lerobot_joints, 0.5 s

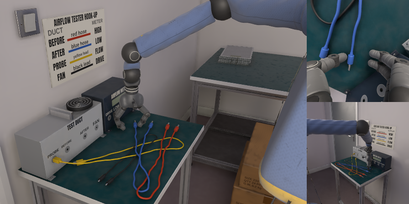R joints 91 24 -117 83 -63 1 96, 859 -136 15, 5 -1 -100, 60 80 2, 60, tips 0 -42 167, 15 40 169, -15 41 169. Torso joints 754. Camera 17 696 685, 59 -69 -42, -76 -65 1
{"j1.pos": 90.8, "j2.pos": 23.7, "j3.pos": -117.1, "j4.pos": 82.5, "j5.pos": -62.6, "j6.pos": 0.9, "j7.pos": 96.4, "grip.pos": 39, "thumb_x.pos": 0.0, "thumb_y.pos": -41.7, "thumb_z.pos": 167.4, "index_x.pos": 15.2, "index_y.pos": 40.2, "index_z.pos": 169.3, "middle_x.pos": -15.2, "middle_y.pos": 40.5, "middle_z.pos": 168.8, "t1.pos": 754.1}

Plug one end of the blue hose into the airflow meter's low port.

{"j1.pos": 90.4, "j2.pos": 24.6, "j3.pos": -117.1, "j4.pos": 83.5, "j5.pos": -62.4, "j6.pos": 0.2, "j7.pos": 97.0, "grip.pos": 22, "thumb_x.pos": 0.0, "thumb_y.pos": -29.7, "thumb_z.pos": 158.4, "index_x.pos": 15.2, "index_y.pos": 25.2, "index_z.pos": 160.4, "middle_x.pos": -15.2, "middle_y.pos": 25.6, "middle_z.pos": 159.9, "t1.pos": 754.1}
